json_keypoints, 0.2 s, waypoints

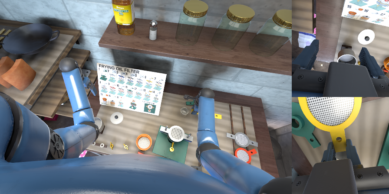R 531 -233 876, 3 0 -100, -100 4 -3, 27. L 457 445 1030, 0 0 -100, 0 -100 0, 94. Base. Camera 96 12 1734, 48 10 -87, 19 -98 0
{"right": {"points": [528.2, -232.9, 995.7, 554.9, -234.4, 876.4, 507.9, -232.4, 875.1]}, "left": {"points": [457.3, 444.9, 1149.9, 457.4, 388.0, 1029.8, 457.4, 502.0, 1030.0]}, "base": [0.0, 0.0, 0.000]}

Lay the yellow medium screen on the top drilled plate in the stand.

{"right": {"points": [505.8, -204.8, 1038.0, 520.7, -205.5, 918.5, 500.3, -204.4, 917.7]}, "left": {"points": [457.2, 445.1, 1149.9, 457.4, 388.2, 1029.8, 457.4, 502.2, 1029.9]}}
